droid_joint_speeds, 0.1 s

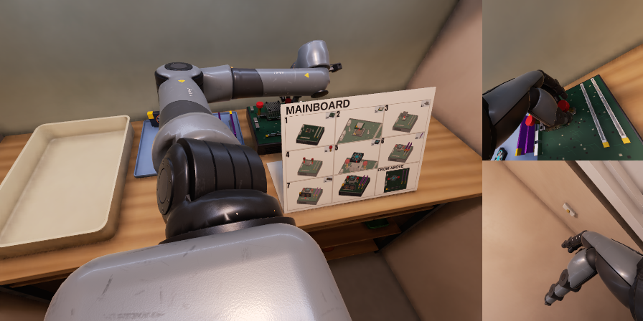R joints -3 30 35 138 -134 53 -93, 513 -296 405, 79 61 -4, 61 -79 8, 96, tips 17 -13 122, 29 106 123, 6 107 125, -18 107 121. L joints -29 79 19 99 45 -87 99, 364 710 120, 2 -1 -100, 15 -99 2, 30, tips 17 -23 124, 26 -70 125, 6 -70 125, -13 -40 66. Torso joints 646. Head 79 49. Camera 65 76 578, 13 64 -75, 98 -19 0

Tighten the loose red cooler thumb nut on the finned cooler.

[0.01, 0.00, 0.01, 0.00, 0.00, 0.02, 0.01, 0.00, 0.000, 0.000, 0.000, 0.000, 0.000, 0.000, 0.000, 0.000, 0.000, 0.000, 0.000, 0.000, 1.02, 0.06, -0.80, -0.52, 0.29, -0.81, 0.95, 0.81, 0.000, 0.000, 0.000, 0.000, 0.000, 0.000, 0.000, 0.000, 0.000, 0.000, 0.000, 0.000, -0.004, 0.00, 0.00]
